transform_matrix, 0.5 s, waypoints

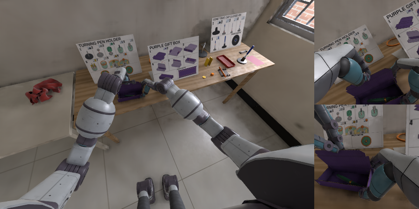R 705 31 27, -3 62 -78, 100 5 0, 63, tips 22 17 153, 29 100 155, 8 101 154. L 711 108 144, 30 -12 -95, -95 -9 -29, 0, tips 20 -54 152, 29 -65 155, 6 -63 153. Base. Camera 172 -11 670, 53 -8 -85, -16 -99 0
right matrix: -0.035 0.999 -0.032 0.705 0.780 0.048 0.624 0.031 0.624 -0.003 -0.781 0.027; gripper: 0.063; thumb: 0.022 0.017 0.153; index: 0.029 0.100 0.155; middle: 0.008 0.101 0.154
left matrix: 0.046 -0.954 0.297 0.711 -0.989 -0.085 -0.119 0.108 0.139 -0.288 -0.947 0.144; gripper: 0.000; thumb: 0.020 -0.054 0.152; index: 0.029 -0.065 0.155; middle: 0.006 -0.063 0.153
base: 0.000 0.000 0.000

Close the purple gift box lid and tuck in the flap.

right matrix: -0.030 0.999 -0.040 0.704 0.784 0.049 0.619 0.031 0.620 -0.012 -0.784 0.024; gripper: 0.049; thumb: 0.021 0.055 0.144; index: 0.030 0.082 0.152; middle: 0.007 0.081 0.150
left matrix: 0.008 -0.836 0.548 0.682 -0.992 -0.076 -0.102 0.106 0.127 -0.543 -0.830 0.113; thumb: 0.022 -0.055 0.152; index: 0.029 -0.061 0.154; middle: 0.006 -0.064 0.154
